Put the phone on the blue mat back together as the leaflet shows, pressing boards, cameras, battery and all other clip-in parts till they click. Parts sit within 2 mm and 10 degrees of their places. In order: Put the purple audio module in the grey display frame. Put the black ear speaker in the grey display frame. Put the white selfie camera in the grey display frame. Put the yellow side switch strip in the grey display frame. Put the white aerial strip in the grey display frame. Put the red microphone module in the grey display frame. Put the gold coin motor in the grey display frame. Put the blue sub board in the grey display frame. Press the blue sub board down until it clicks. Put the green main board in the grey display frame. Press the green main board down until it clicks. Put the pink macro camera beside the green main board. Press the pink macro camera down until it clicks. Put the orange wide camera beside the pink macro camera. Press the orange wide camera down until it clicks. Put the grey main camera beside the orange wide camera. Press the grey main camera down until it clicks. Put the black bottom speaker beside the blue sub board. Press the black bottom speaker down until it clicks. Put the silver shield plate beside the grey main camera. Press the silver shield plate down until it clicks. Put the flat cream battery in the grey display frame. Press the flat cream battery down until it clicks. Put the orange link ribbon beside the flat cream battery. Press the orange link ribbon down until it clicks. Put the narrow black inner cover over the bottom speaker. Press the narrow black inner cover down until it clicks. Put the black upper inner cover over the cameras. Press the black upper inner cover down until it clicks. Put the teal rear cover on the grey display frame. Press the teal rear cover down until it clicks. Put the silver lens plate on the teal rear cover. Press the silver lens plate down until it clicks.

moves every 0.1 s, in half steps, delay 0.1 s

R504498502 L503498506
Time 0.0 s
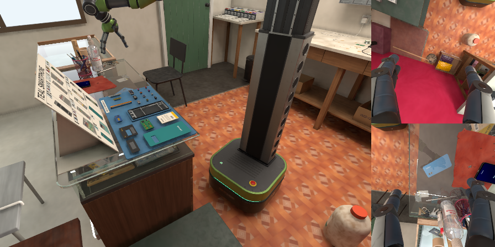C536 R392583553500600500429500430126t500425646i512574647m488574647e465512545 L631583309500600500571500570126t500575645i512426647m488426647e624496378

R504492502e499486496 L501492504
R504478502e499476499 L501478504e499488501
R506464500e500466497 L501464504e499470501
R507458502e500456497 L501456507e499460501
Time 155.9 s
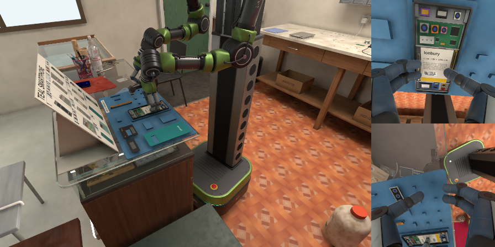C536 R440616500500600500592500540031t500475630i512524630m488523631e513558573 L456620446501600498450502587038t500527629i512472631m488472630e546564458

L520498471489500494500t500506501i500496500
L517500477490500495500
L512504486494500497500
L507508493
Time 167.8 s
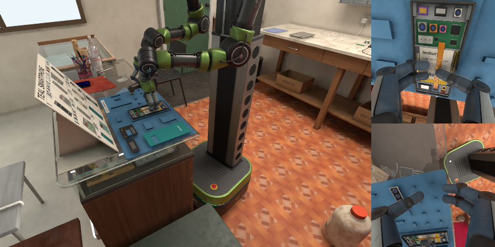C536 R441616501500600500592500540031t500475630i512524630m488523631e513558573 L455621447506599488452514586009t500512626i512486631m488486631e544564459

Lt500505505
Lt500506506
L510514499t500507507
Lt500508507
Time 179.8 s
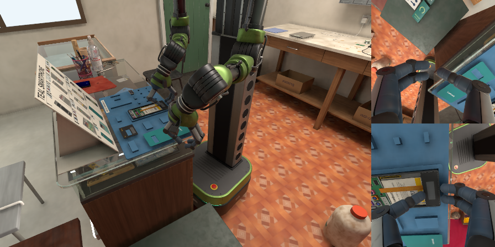C536 R468619454500600500587500550026t500478630i512521631m488521630e488566549 L493610374500600500407500538013t500516630i512486631m488486631e551563442

R518498514506500486500
R514500512506500489500
R508502509
R504506504502500496500
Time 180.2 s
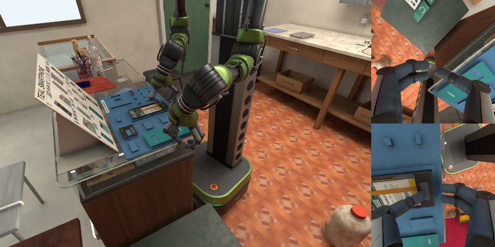C536 R470619456506600503587493549026t500478630i512521631m488521630e488566549 L493610374500600500407500538013t500516630i512486631m488486631e551563442

R501510504
R498514504
R498518504
R498522507
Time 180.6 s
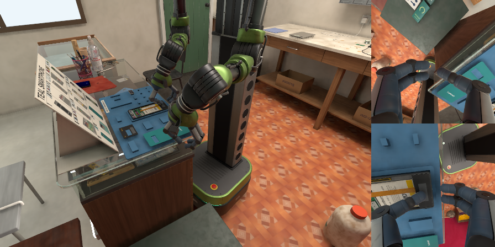C536 R470620456507600504587492549025t500479628i512521631m488521630e488566549 L493610374500600500407500538013t500516630i512486631m488486631e551563442

Rt500498502
R501518507t500497503
Rt500496504
Rt500495505
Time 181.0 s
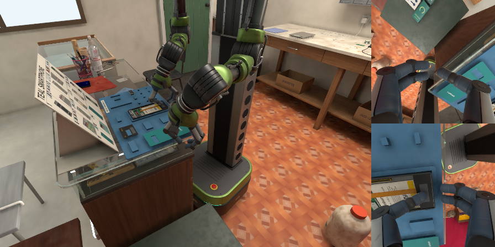C536 R470621456507600503587493550023t500481626i512521631m488521630e488566549 L493610374500600500407500538013t500516630i512486631m488486631e551563442

Rt500495506
Rt500494506
R504508507t500493507
R505496506
R504482502t500492507
R498468491
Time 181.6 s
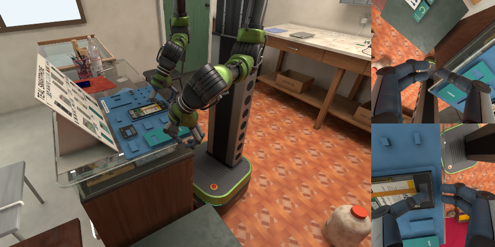C536 R470620456507600503587492549025t500479630i512521631m488521630e488566549 L493610374500600500407500538013t500516630i512486631m488486631e551563442

R480462467500500500500t500501500i500499500m500499500
R462468435498500504500t500509495i500496499m500496499
R448480410495500507500t500513492i500494498m500494498
R440490395495500510500t500504498i500499500m500499500
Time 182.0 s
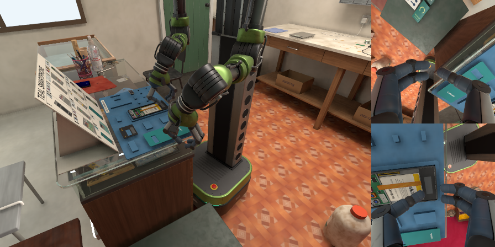C536 R468616452507600504587492549025t500478631i512520630m488520630e488566544 L493610374500600500407500538013t500516630i512486631m488486631e551563442

R434494389494500511500t500498501i500500501
R433496388494500511500
R431498389492500512500m500501501
R431498389492500512500
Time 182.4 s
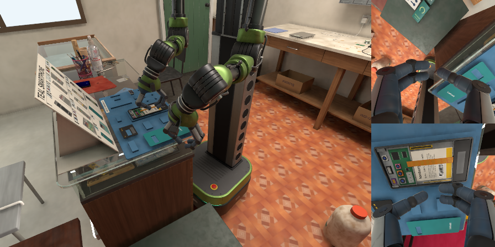C536 R458615435502600501587498550020t500482629i512518630m488518630e485565528 L493610374500600500407500538013t500516630i512486631m488486631e551563442

R433502391492500510500
R436508394492500510500
R447522413
R464538443
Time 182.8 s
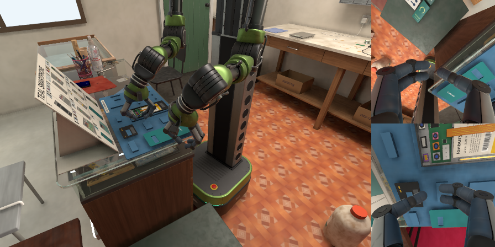C536 R446616415496600498587505550021t500481630i512518631m488519631e480559508 L493610374500600500407500538013t500516630i512486631m488486631e551563442

R480540472497500503500
R493530493
hold
hold
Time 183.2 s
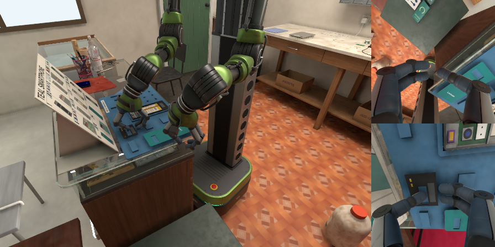C536 R442621409495600497587506550021t500481630i512518631m488519631e479557504 L493610374500600500407500538013t500516630i512486631m488486631e552563442

hold
R501500501
hold
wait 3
Rt500505500i500495500m500495500
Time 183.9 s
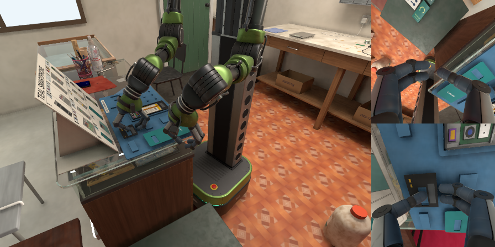C536 R442621409494600496587507549021t500481630i512518631m488519631e479557504 L493610374500600500407500538013t500516630i512486631m488486631e551563442

hold
Rt500505500i500495500m500495500
Rt500505500i500495500m500495500
Rt500505500i500495500m500495500
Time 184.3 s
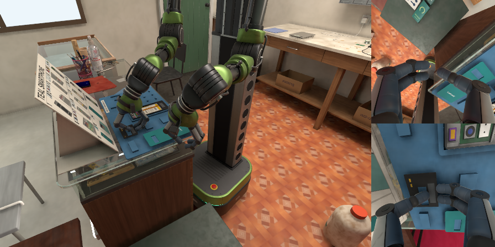C536 R442621409494600496587507549012t500485630i512513631m488514631e479557504 L493610374500600500407500538013t500516630i512486631m488486631e551563442

Rt500501500i500499500m500495500
Rt500502499i500498499m500499499
Rt500503498i500498498m500498498
R500490506m500499498
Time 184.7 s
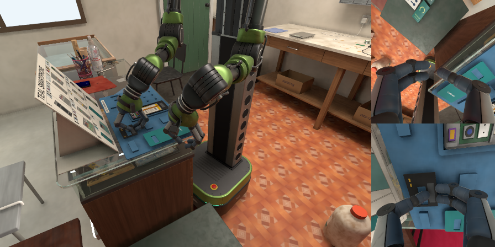C536 R442621409494600496587507550010t500485630i512512631m488513631e479557504 L493610374500600500407500538013t500516630i512486631m488486631e551563442

R499470511
R503458533
R504458567
R507472599
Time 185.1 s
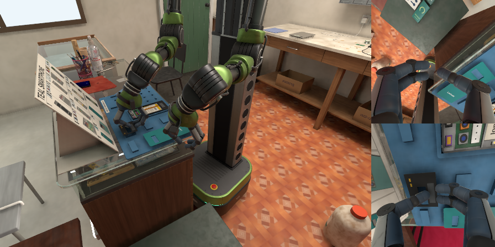C536 R442616412494600496587507549010t500486630i512513631m488513631e480559508 L493610374500600500407500538013t500516630i512486631m488486631e551563442

R507484621
R508494628
R508502628
R508514609
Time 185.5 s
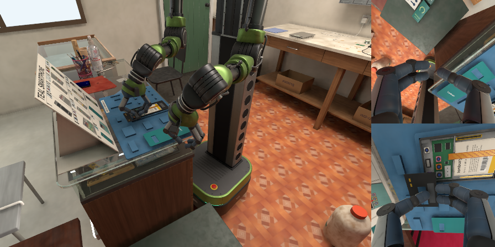C536 R444615429494600496587507549010t500486630i512513631m488513631e482563522 L493610374500600500407500538013t500516630i512486631m488486631e552563442

R506528578
R505532544
R502524520
hold
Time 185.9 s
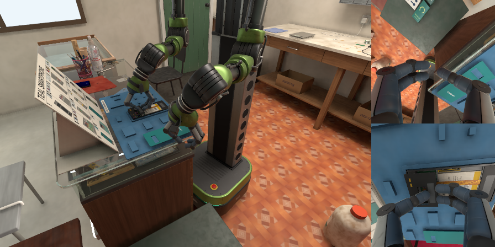C536 R445619441494600496587507550010t500486630i512513631m488513631e485566536 L493610374500600500407500538013t500516630i512486631m488486631e551563442

R500504503
hold
hold
hold
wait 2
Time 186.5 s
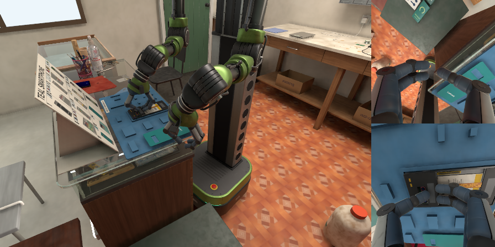C536 R444620441494600496587507549010t500486630i512513631m488513631e485566536 L493610374500600500407500538013t500516630i512486631m488486631e551563442

R503500500503500503500
R503502500505500506500
hold
R503502500
hold
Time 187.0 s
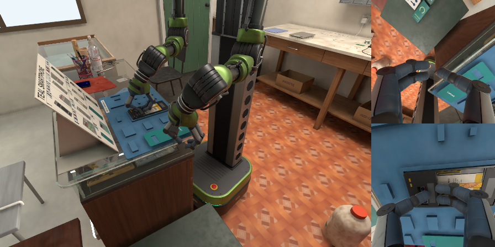C536 R445620441492600499586508550010t500486630i512513631m488513631e485566535 L493610374500600500407500538013t500516630i512486631m488486631e551563442

R503500503
hold
hold
Rt500502499i500499500m500499500
Rt500500501i500499500m500499500
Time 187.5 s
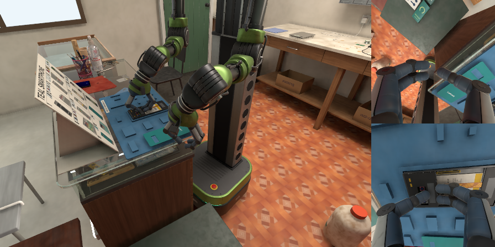C536 R445620441492600499586508550010t500486630i512513631m488513631e485566535 L493610374500600500407500538013t500516630i512486631m488486631e551563442

Rt500498500i500502500m500502500
Rt500497500i500503500m500503500
hold
hold
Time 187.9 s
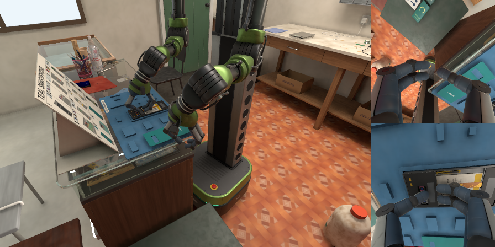C536 R445620441492600499586508550015t500483630i512515631m488515631e485566535 L493610374500600500407500538013t500516630i512486631m488486631e551563442

hold
hold
Rt500500499
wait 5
R500496503t500498500i500502499m500502499
R499492501
R494492500m500502500
R492496497499500499500
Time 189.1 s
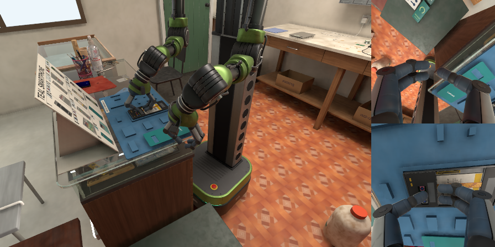C536 R445620441492600499586508550018t500481629i512517630m488517630e485566535 L493610374500600500407500538013t500516630i512486631m488486631e551563442

R483500494497500497500
R479502492496500496500
R479502492
R483500494497500497500
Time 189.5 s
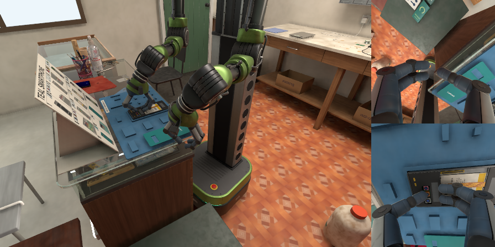C536 R442620440493600498587507550020t500481629i512518630m488518630e484565533 L493610374500600500407500538013t500516630i512486631m488486631e551563442

R492502497
R496506501
R498510504
R501514507
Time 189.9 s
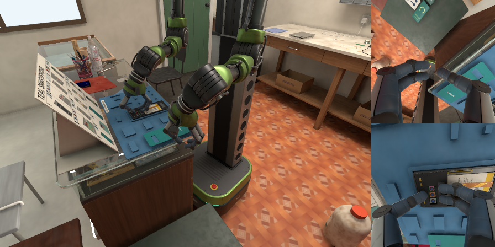C536 R441620439495600497587506550020t500481629i512517630m488518630e484565532 L493610374500600500407500538013t500516630i512486631m488486631e551563442

R502518509i500501501
R502522509
R502522509
Rm500501502
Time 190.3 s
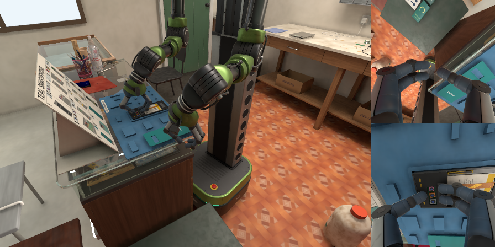C536 R441621439494600496587507550020t500480629i512517629m488517629e484565533 L493610374500600500407500538013t500516630i512486631m488486631e551563442

R502520509t500501501m500502502
Rt500501500i500501501m500501501
Rt500503499i500499501m500499501
Rt500506498i500497500m500497500
R501512507t500505498 L498498504
R497498503t500501500i500500501m500500501 L495498507
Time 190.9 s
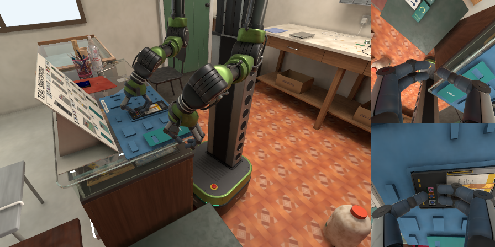C536 R441621439494600496587507550014t500484627i512515628m488515628e484565533 L493610374500600500407500538013t500516630i512486631m488486631e551563442

R493480507t500496503i500503503m500503503 L491498514t500508500i500492500m500492500
R486462518t500495503i500505503m500505503 L489498518t500517500i500483500m500483500
R482456546i500504502m500504502 L489498524500502500500t500524510i500476510m500476510
R473466584 L489498529500508500500t500523515i500474516m500474516
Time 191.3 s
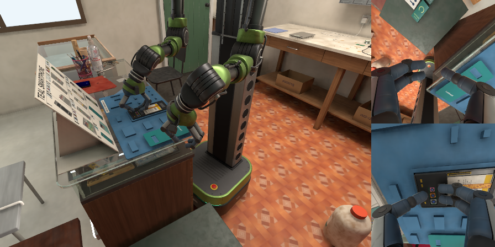C536 R439617441495600497587506550021t500480629i512518630m488518630e484566534 L491610376500600500408500538042t500530632i512472633m488472633e551563443

R464480614 L489498532500514500500t500522513i500481512m500481512
R456492632 L486498535500520500500i500488506m500488506
R454496637 L481498536500522500500i500494502m500494502
R453500638 L479500536500524500500t500502501i500496501m500496501
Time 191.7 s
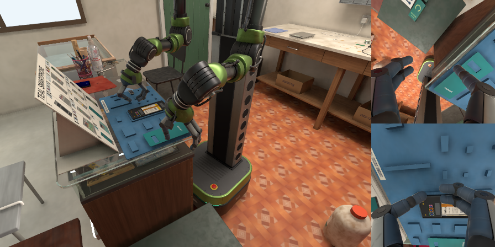C536 R433615460495600497587506550022t500480630i512519631m488519631e489566548 L489610381500600500411500546084t500552645i512451646m488451646e551563445

R454500637 L479500536500524500500
R454500637 L480500537500526500500
R460504623 L480498537500526500500
R470514598 L480498540500526500500
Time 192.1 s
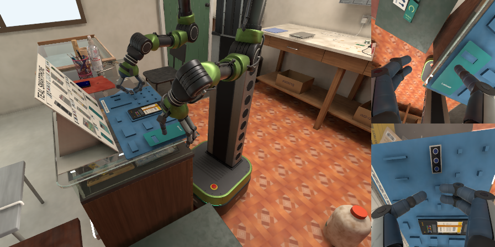C536 R426615481495600497587506550022t500480630i512519631m488519631e499564558 L485610386500600500419500558086t500552646i512449646m488449646e550563446

R480518564 L478498539500526500500
R490516536 L480500537500526500500
R495508515 L480500537500526500500
L480500537500526500500
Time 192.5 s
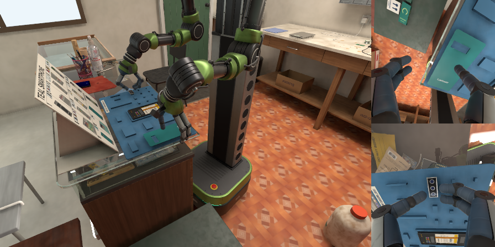C536 R423618489495600497587506550022t500480630i512519631m488519631e503563559 L482610391500600500426500568086t500552646i512449646m488449646e550563446

L481500539500524500500
L481500539501524501500
L481504539501524501500
L481508536501526501500
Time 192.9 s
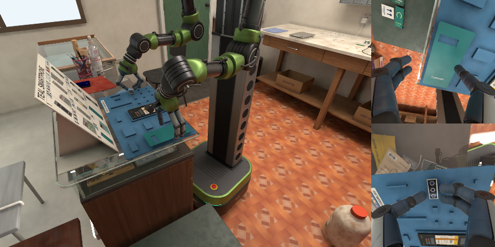C536 R423618489494600497587506550022t500480630i512519631m488519631e504563559 L479610398500600500437500578086t500552646i512449646m488449646e548563447

L483514532500526500500
L486520526500524500500
L491526519500518500500
L497528511
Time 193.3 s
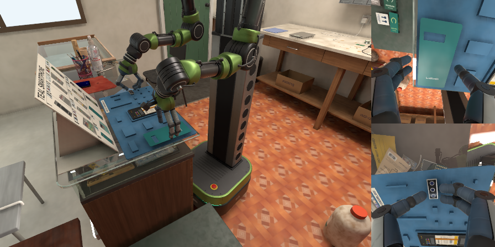C536 R423618489495600497587506550022t500480630i512519631m488519631e504563559 L476613402500600500448500586086t500552646i512449646m488449646e547563447

L500526506500506500500
L501524504
L501520501
L501516501
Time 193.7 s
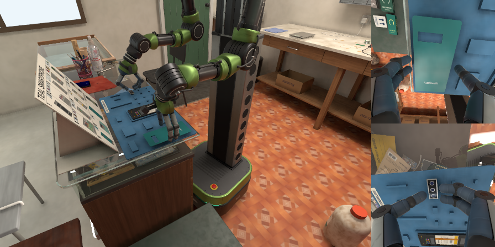C536 R423618489494600497587506550022t500480630i512519631m488519631e504563559 L476617403500600500450500587086t500552646i512449646m488449646e547563448

L501512501
hold
hold
hold
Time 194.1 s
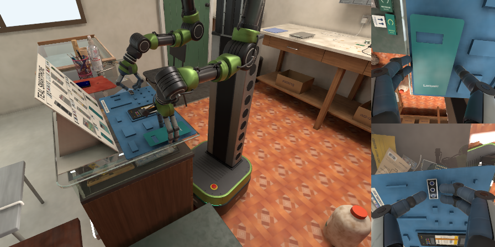C536 R423618489494600497587506550022t500480630i512519631m488519631e504563559 L476619403500600500451500587086t500552646i512449646m488449646e547563448

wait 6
L503498500t500496500i500505500m500504500
Lt500495500m500505500
Li500505500m500505500
Lt500498500i500502500m500502500
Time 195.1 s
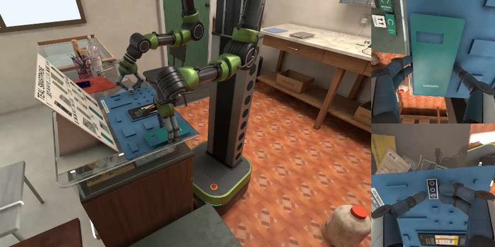C536 R423618489494600497587506550022t500480630i512519631m488519631e504563559 L476619403500600500451500587077t500548646i512454646m488454646e547563448

Lt500495500i500504500m500504500
Lt500494500i500505500
Lt500494500m500505500
Lt500494500i500506500m500505500
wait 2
L497482508
L490466522
L475464553
R501498501 L464474582
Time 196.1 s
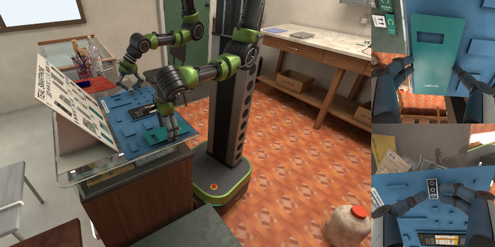C536 R423618489494600497587506550022t500480630i512519631m488519631e504563559 L475616404500600500451500587076t500547645i512454646m488454646e547563449

L453486605500498500500
L449494617
L448498621
L446498619
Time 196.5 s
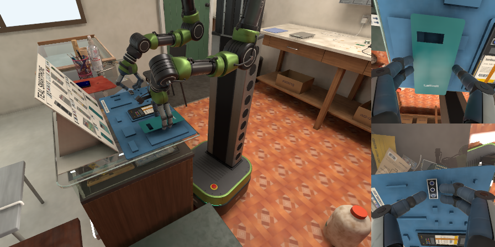C536 R423618489494600497587506550022t500480630i512519631m488519631e504563559 L469614418500600500450500587076t500547646i512454646m488454646e548564453

L446500619
L449500614
L459506594
L470512571
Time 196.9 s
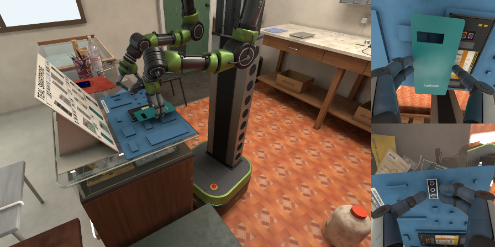C536 R423618489494600497587506550022t500480630i512519631m488519631e504563559 L459614438501600499450501586076t500547645i512454646m488454646e547564457

L482512543
hold
hold
L501500501500500503500
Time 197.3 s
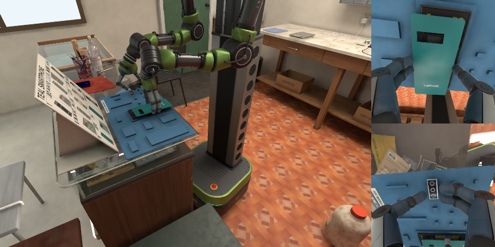C536 R423618489495600497587506550022t500480630i512519631m488519631e504563559 L456616445501600500450500586076t500547645i512454646m488454646e546564458

hold
hold
hold
hold
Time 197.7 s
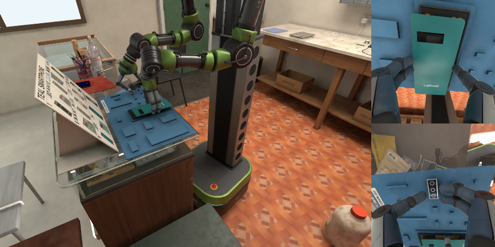C536 R423618489495600497587506550022t500480630i512519631m488519631e504563559 L456616445499600500450500586076t500547645i512454646m488454646e547564458

hold
L503498500
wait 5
L493500501501500499500
L484500501503502500500
L479502500
L479504500
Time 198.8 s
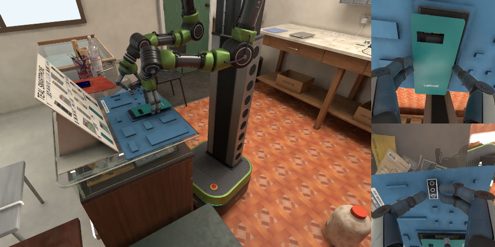C536 R423618489494600497587506550022t500480630i512519631m488519631e504563559 L455616445500600501450499587076t500547646i512454646m488454646e545564457

L484506501
L493508501
L499508501
L501504501500500500500
